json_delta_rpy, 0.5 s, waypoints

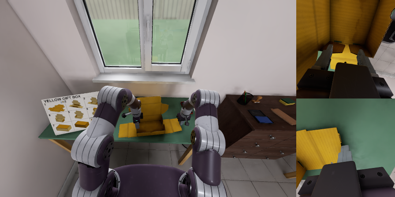R 500 -266 767, 1 0 -100, 13 -99 1, 0. L 455 98 824, 2 1 -100, -100 -9 -2, 67. Base. Camera 23 0 1511, 72 2 -69, 3 -100 0

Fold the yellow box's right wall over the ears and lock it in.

{"right": {"position": {"x": -3.3, "y": 27.0, "z": 42.9}, "rotation": {"roll": 0.2, "pitch": 0.1, "yaw": 0.0}}, "left": {"position": {"x": -1.0, "y": 0.2, "z": -8.7}, "rotation": {"roll": -0.5, "pitch": 0.5, "yaw": 0.0}}}
